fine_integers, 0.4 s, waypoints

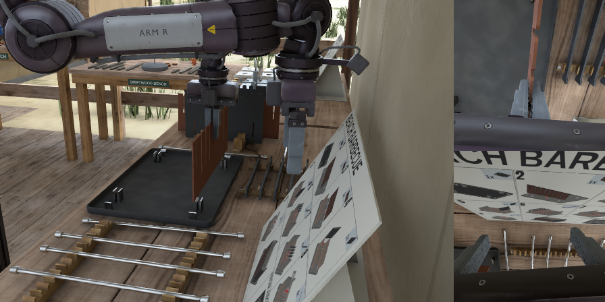R 596 -143 219, 0 0 -100, 0 -100 0, 110. L 437 171 144, 0 -1 -100, 99 -13 1, 3. Base. Camera 540 -804 457, -7 94 -34, 100 8 2
59634,-14328,21883,31395,-2,-35,11000,43654,17092,14374,23555,20674,-2,295,0,0,0

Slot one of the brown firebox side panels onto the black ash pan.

59614,-14315,21898,31405,-1,-15,11000,43639,17181,13691,23697,20638,-45,39,0,1,-1
